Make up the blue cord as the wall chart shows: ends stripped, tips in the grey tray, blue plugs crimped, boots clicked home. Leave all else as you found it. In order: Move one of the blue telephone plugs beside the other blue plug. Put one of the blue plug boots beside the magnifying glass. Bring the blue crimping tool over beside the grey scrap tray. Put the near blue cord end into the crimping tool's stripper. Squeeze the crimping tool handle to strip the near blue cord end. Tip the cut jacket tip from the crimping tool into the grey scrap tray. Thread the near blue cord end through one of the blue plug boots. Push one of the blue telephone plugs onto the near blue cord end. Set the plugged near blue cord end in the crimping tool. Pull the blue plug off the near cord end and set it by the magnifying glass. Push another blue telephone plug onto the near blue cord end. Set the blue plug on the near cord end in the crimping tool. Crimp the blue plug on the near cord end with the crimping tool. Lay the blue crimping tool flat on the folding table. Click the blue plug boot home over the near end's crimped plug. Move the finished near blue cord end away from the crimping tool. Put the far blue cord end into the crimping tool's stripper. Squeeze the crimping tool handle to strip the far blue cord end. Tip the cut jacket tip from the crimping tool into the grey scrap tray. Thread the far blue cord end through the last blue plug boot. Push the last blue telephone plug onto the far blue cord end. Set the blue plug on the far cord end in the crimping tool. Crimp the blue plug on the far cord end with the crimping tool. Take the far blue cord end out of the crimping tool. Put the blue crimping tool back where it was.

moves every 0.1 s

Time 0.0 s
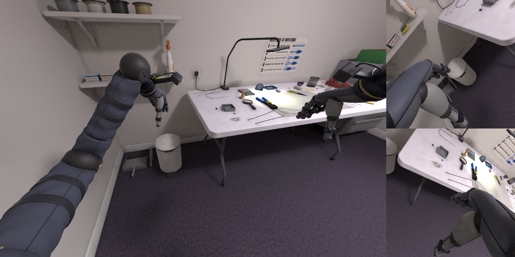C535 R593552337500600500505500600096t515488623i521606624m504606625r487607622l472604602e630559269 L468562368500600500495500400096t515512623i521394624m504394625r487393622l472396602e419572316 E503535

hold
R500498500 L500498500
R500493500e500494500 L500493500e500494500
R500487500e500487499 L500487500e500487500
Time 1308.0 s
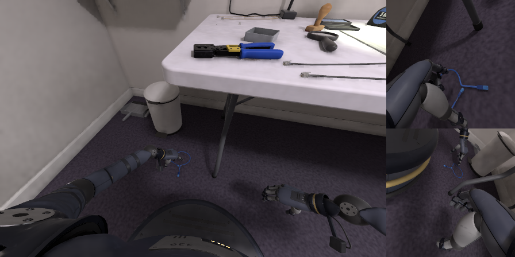C549 R586650282500600500417500555075t515502624i521592625m504592625r488593622l472594608e638552219 L469693350500600500410500456072t515512623i515395624m506456574r490460566l479461559e404614283 E509549

hold
hold
hold
hold
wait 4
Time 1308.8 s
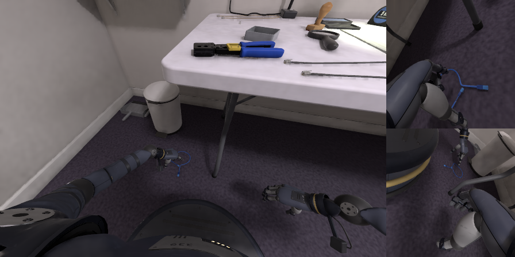C549 R586650282500600500417500555075t515502624i521592625m504592625r488593622l472594608e638551219 L469693350500600500410500456072t515512623i515395624m506456574r490460566l479461559e404613283 E509549

hold
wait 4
L501501505496495497500t500488501i499507501
L501504510493490494500t500483501i499511501
L501507512491488492500t500485501i500513501
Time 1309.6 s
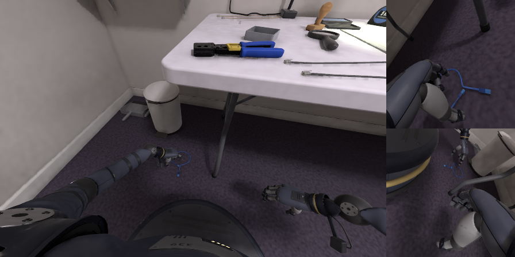C549 R586650282500600500417500555075t515502624i521592625m504592625r488593622l472594608e638551219 L469694352506600493415502447053t515498624i515405625m506456574r490460566l479461559e406614284 E509549

L500508510491488492500t500487500i500513500
L501509508492488492500t500486500i500513500
L500511507492488492500t500487500i500512500
L499513506491489493500t500489500i500512500
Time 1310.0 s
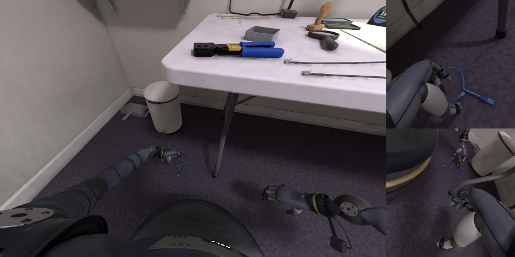C549 R586650282500600500417500555075t515502624i521592625m504592625r488593622l472594608e638551219 L470698355521596482426504433029t515483624i515421625m506456574r490460566l479461559e412616285 E509549

L499513504492489493500t500491500i500512500
L499512503492488493500t500492500i500512500
L499513502491488492500t500498500i500505500
L499513502492488492500t501493498i501509498m500500499r500500499l500500499
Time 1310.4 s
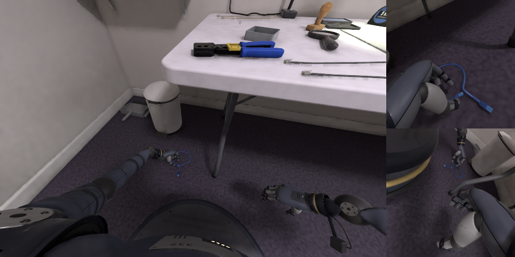C549 R586650282500600500417500555075t515502624i521592625m504592625r488593622l472594608e638551219 L470703356536590475440502420016t515475624i515432625m506456574r490460566l479461559e419619287 E509549

L499513501492489493500t500498500i500504500m500500501r500500501l500501500
L499508500495493496500t500497500m500500501
Lr500500501l500500501
Lt501490498i502511497m500500498r500500498l500500499
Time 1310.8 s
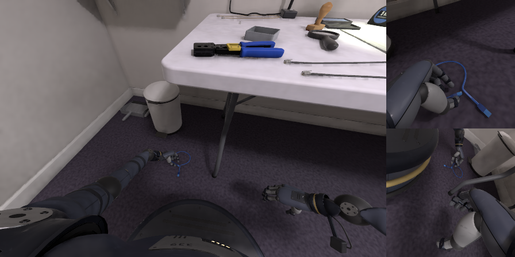C549 R586650282500600500417500555075t515502624i521592625m504592625r488593622l472594608e638551219 L470706356543586473447500415009t515471624i515437625m506456575r490460566l479461560e423620287 E509549

Lt500499500i500501500m500500499r500500499l500499500
Li499497501
Lm500500501r500500501l500500501
L500501500
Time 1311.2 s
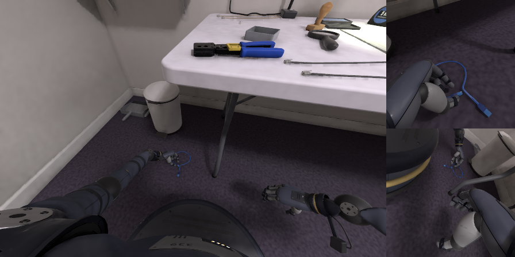C549 R586650282500600500417500555075t515502624i521592625m504592625r488593622l472594608e638551219 L470706356542587473447500415009t515470624i515437626m506456574r490460566l478461560e423620287 E509549

L500505500i500499500
L501508501
L501508501
L500508500
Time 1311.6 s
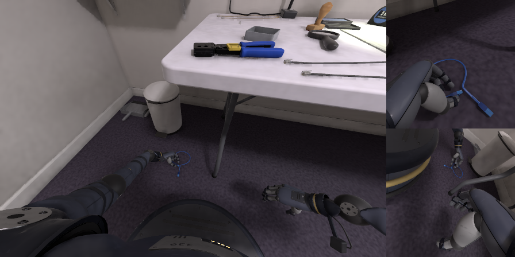C549 R586650282500600500417500555075t515502624i521592625m504592625r488593622l472594608e638551219 L471709357542586473447500415009t515470624i515437626m506456574r490460566l478461560e427619289 E509549

L500507499
L501504500
L500502500
hold
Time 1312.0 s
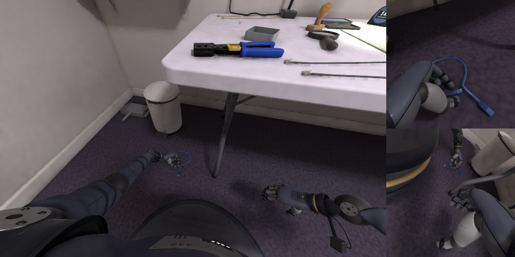C549 R586650282500600500417500555075t515502624i521592625m504592625r488593622l472594608e638551219 L471711357543586473447500415010t515471624i515437626m506456574r490460566l478461560e429619291 E509549

hold
Lt499495500i500506500
hold
Li501507500
Lt500495500i501508499
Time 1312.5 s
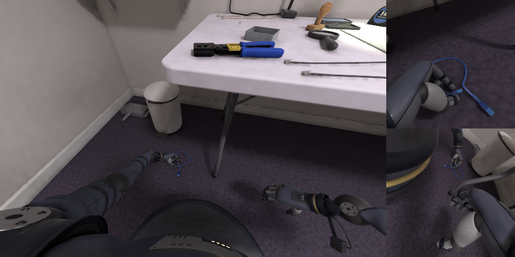C549 R586650282500600500417500555075t515502624i521592625m504592625r488593622l472594608e638551219 L471711357542587473447500415003t516468625i516443626m506456574r490460566l478461560e429619291 E509549

Lt500495500i501507500
Lt499494500
Lt499496499i500502499
Lt500491497i501507497m500500499r500500499l501500499
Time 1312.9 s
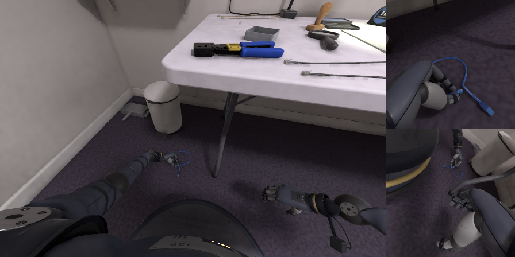C549 R586650282500600500417500555075t515502624i521592625m504592625r488593622l472594608e638551219 L470710357542587473447500415000t516467625i516447626m506456574r490460566l478461560e429619291 E509549

Lt500485495i502512495m500500497r500500497l501500497
Lt501481493i503515494
Lm500500497r500500497l501500497
Lm500500497r500500497
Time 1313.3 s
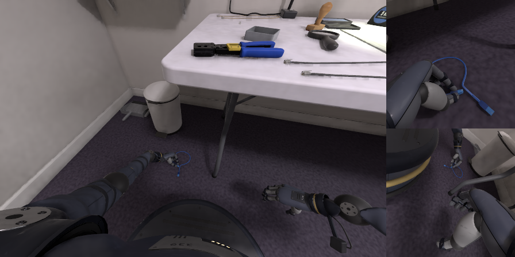C549 R586650282500600500417500555075t515502624i521592625m504592625r488593622l472594608e638551219 L470711357542587473447500415000t516464624i519448625m506456571r490460562l479461556e429619291 E509549

Lm500500497r500500497l500500498
Lt500485495m500500497r500500497l500500498
Lm500500497r500500497l500500498
hold
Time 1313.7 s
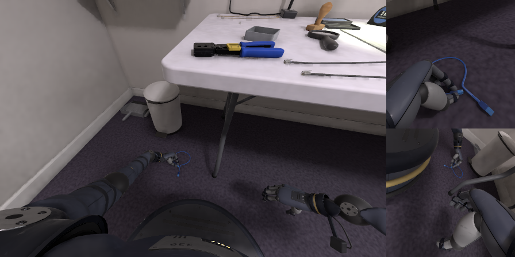C549 R586650282500600500417500555075t515502624i521592625m504592625r488593622l472594608e638551219 L471711357542587473447500415000t516464624i519448625m506456567r491460559l479461554e429619291 E509549

L500500500t501485495i500515494m500500497r500499498l500499498
L499499500
L498497500t502485495i501514494m500499498
L498495500t502490497i502510496m500499498r499499499l500499499
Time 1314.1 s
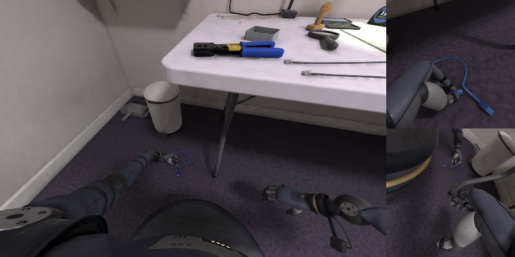C549 R586650282500600500417500555075t515502624i521592625m504592625r488593622l472594608e638551219 L470710357542587473447500415000t516464624i516448625m506456564r491460557l479460552e428619290 E509549

L498493501t501493498i501506497
L498490502m501500500r499498500
L497487503t501493498i501507498m500500501
L496485502
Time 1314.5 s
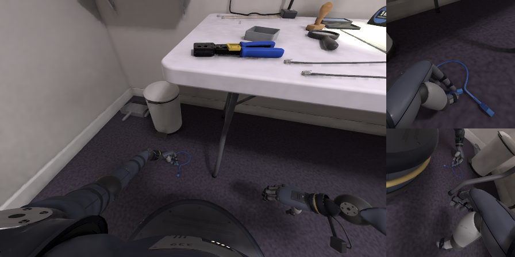C549 R586650282500600500417500555075t515502624i521592625m504592625r488593622l472594608e638551219 L469705357542587473447500415000t516464624i516447626m507455564r490458557l478459551e424619288 E509549

L495483503
R499500500 L496483503
L497487502
R500500500 L499493501
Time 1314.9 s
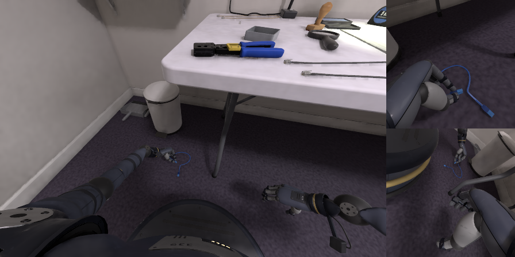C549 R585650282500600500417500555075t515502624i521592625m504592625r488593622l472594608e638551219 L467699359542587473447500415000t516464624i516447626m506455564r490458557l478459551e417618286 E509549

hold
L500499500
hold
hold
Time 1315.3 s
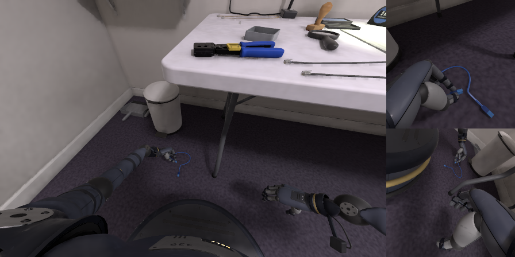C549 R585650282500600500417500555075t515502624i521592625m504592625r488593622l472594608e638551219 L467698359542587473447500415000t516464624i516447626m506455564r490458557l478459551e417618286 E509549

hold
hold
hold
hold
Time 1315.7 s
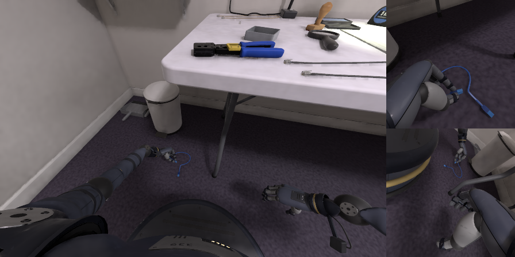C549 R586650282500600500417500555075t515502624i521592625m504592625r488593622l472594608e638551219 L467698359542587473447500415000t516464624i516447626m506455564r490458557l478459551e417618286 E509549

hold
hold
hold
hold
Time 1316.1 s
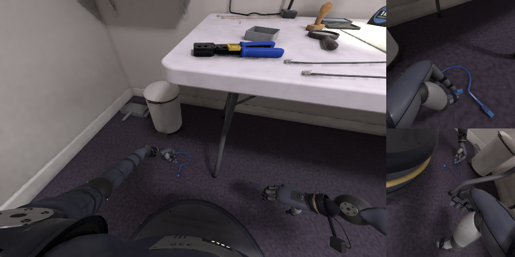C549 R586650282500600500417500555075t515502624i521592625m504592625r488593622l472594608e638551219 L467699359542587473447500415000t516464624i516447626m506455564r490458557l478459551e417618286 E509549

hold
hold
hold
hold
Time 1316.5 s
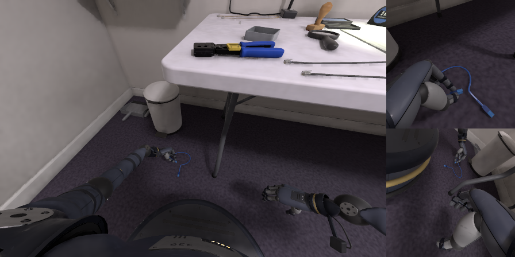C549 R586650282500600500417500555075t515502624i521592625m504592625r488593622l472594608e638551219 L467698359542587473447500415000t516464624i516447626m506455564r490458557l478459551e417618286 E509549

hold
hold
hold
Lt501494499i502508497l500500501
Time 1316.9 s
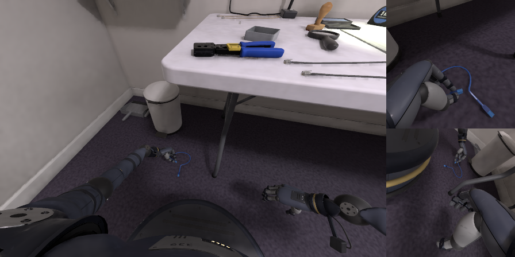C549 R586650282500600500417500555075t515502624i521592625m504592625r488593622l472594608e638551219 L467698359542587473447500415000t516464624i516447626m506455564r490458557l478459551e417618286 E509549

hold
hold
hold
hold
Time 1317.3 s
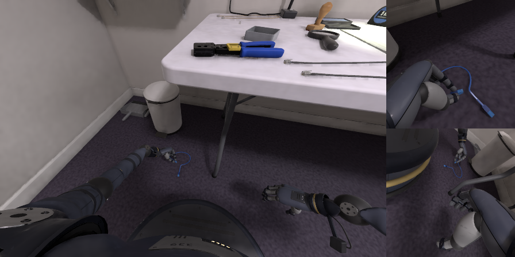C549 R585650282500600500417500555075t515502624i521592625m504592625r488593622l472594608e638551219 L467699359542587473447500415000t516465625i518448625m506455564r490457557l478459552e417618286 E509549

hold
hold
hold
hold
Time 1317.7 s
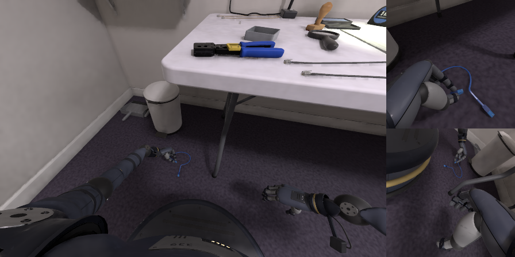C549 R585650282500600500417500555075t515502624i521592625m504592625r488593622l472594608e638551219 L467699359542587473447500415000t516465625i518448625m506455564r490457557l478459552e417618286 E509549

hold
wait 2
R500499500 L500499500
R500495500e500496500 L500496500i500506498m500500501e498494502
R500490500e500491500 L500491500e498488502
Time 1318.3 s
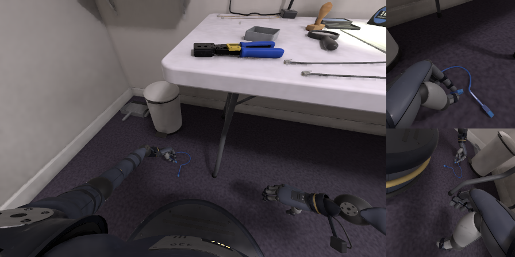C549 R585650282500600500417500555075t515502624i521592625m504592625r488593622l472594608e638551218 L468698358542586473447500415000t516465625i517448626m506455564r490457557l478459552e416618286 E509549

R500486500e500486501 L499485501e500484501
R500482500e500482501 L500482500e501482500
R500478500e500479499 L500478499e499480499
R500474499e500477497 L501474499e496478498
